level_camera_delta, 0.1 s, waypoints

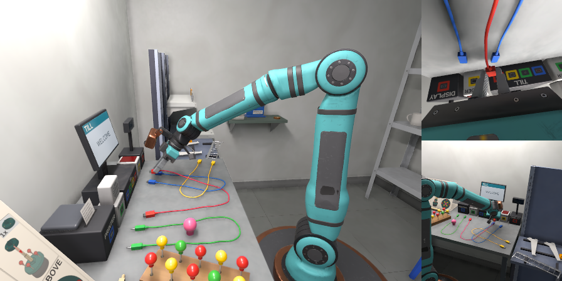R -219 427 816, -61 77 -16, 24 -1 -97, 19. Camera 1249, 1 34 94, 100 -3 0

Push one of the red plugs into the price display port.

R487500566501498500481
